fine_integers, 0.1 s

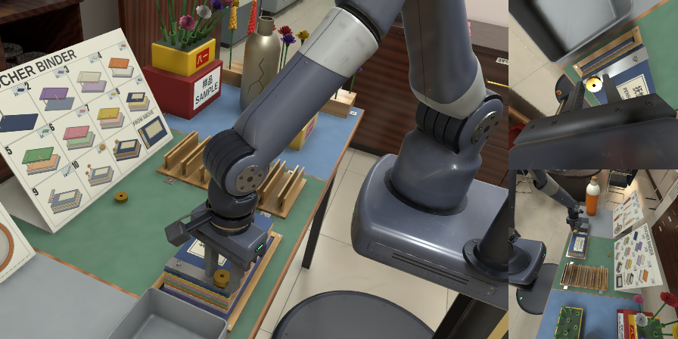R 330 360 83, 1 -1 -100, 97 -23 1, 37. Base. Camera 158 783 621, 26 -77 -58, -91 -40 11
33028,36033,8322,24551,19470,26,3685,0,0,0

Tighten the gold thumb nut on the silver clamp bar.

33061,35988,8344,19544,24496,38,4184,8,1,-3
